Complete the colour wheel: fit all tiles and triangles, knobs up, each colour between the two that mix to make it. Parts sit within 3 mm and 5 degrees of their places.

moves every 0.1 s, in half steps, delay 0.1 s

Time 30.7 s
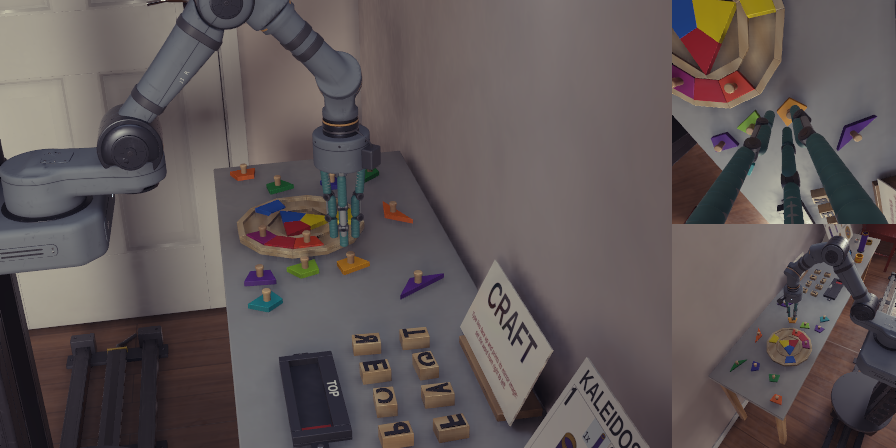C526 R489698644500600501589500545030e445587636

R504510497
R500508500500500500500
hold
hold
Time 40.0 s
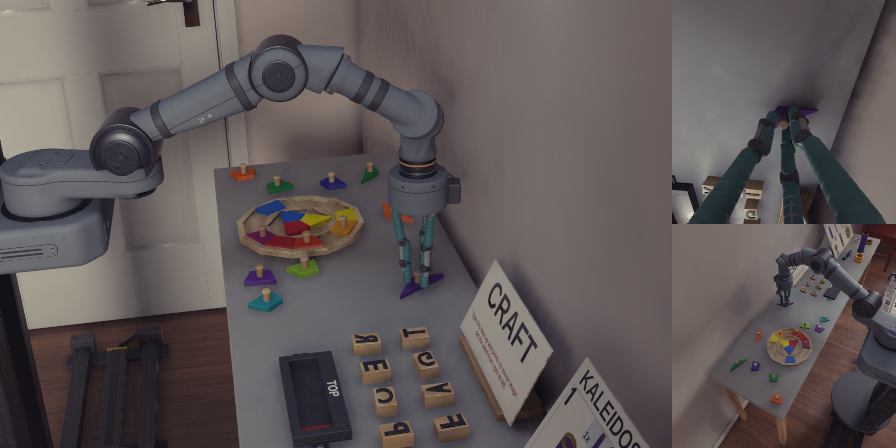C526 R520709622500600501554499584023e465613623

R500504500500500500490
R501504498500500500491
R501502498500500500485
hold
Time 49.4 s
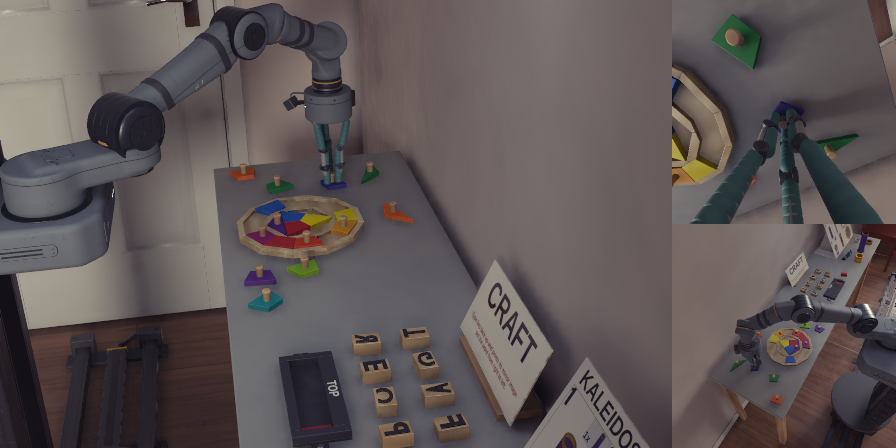C526 R483709736500600501469499595014e443617696

R492448489500448500500
R479450479500426500500
R462460459500412500500
R445472441497406501500
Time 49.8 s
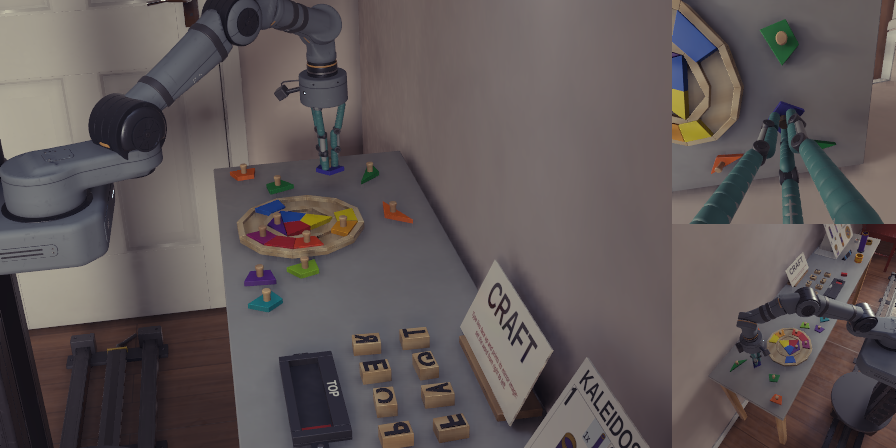C526 R480698732501600502431500572014e441609692

R436482428497404501500
R432490426498404504500
R431498423498404504500
R431500423497402501500
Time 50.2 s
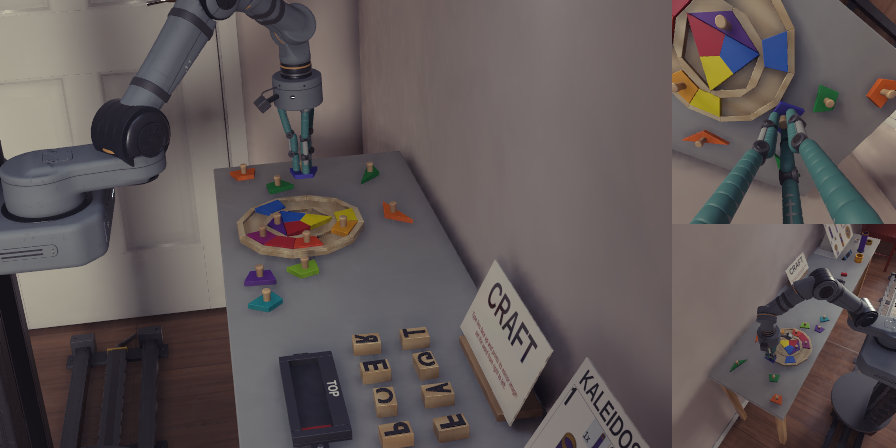C526 R467695717501600501400501508014e433594679

R431502423497404501500
R430506425496406503500
R438508431498412504500
R446506442499424502500
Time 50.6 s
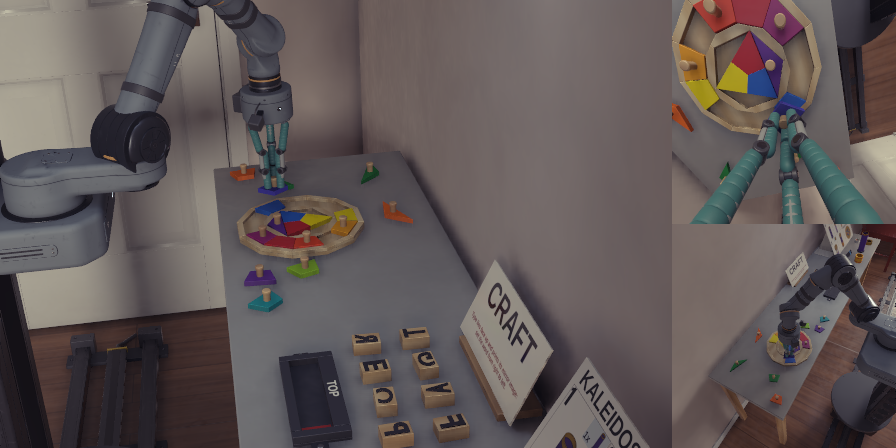C526 R452696701501600501419502441014e425584666

R462504459499448502500
R477502475497468501500
R489504490497486501500
R496508498499496502500
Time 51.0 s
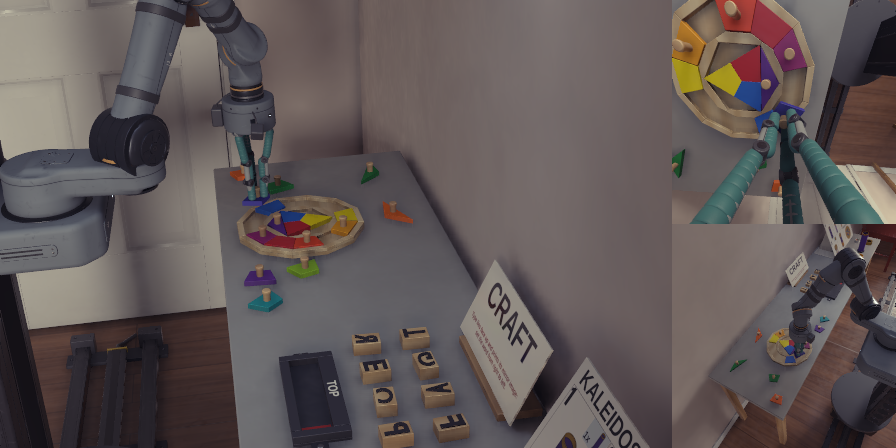C526 R445696693501600501445501417014e421581658

R500508500
R503506499
R502504501
hold
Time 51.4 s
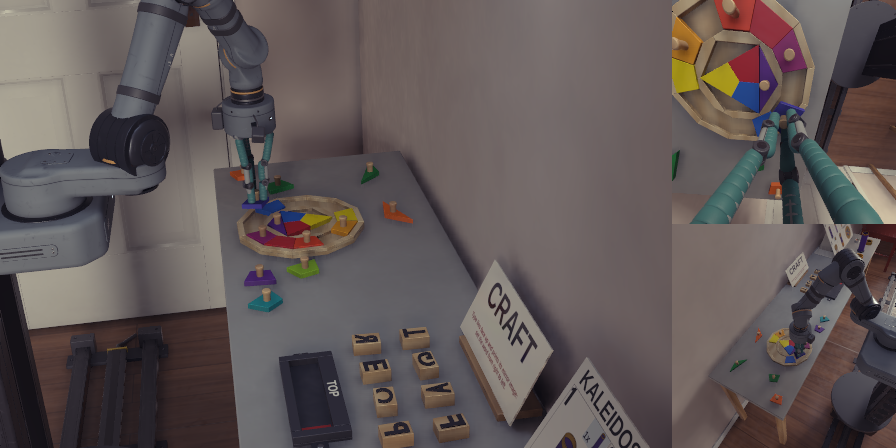C526 R445698692500600501445501416014e421581659

hold
hold
R500512500
R500524500
R500528500
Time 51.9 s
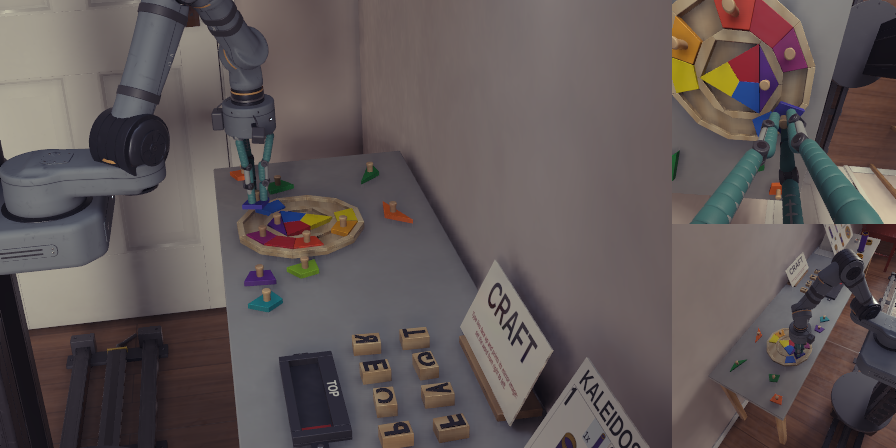C526 R445699693500600501445501416014e422582660

R498524499
R498518499
R500516500
R500514500
